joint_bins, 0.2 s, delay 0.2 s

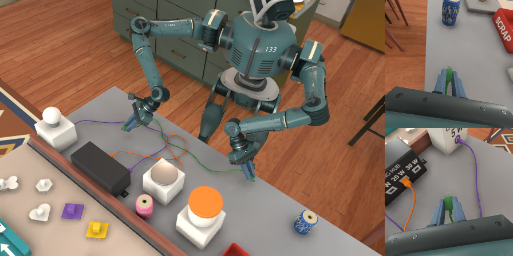R joints 96 55 -120 107 -134 77 113, 516 -371 64, 43 -48 -77, -74 -67 1, 18. L joints 94 15 -121 95 -115 96 146, 496 173 54, 33 62 -71, 88 -47 0, 14. Torso joints 377. Base. Camera 1310 150 1097, -65 -20 -73, -40 91 12

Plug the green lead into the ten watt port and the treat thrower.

123 116 130 101 134 89 87 17 128 128 128 128 128 128 128 0 128 128 128 128
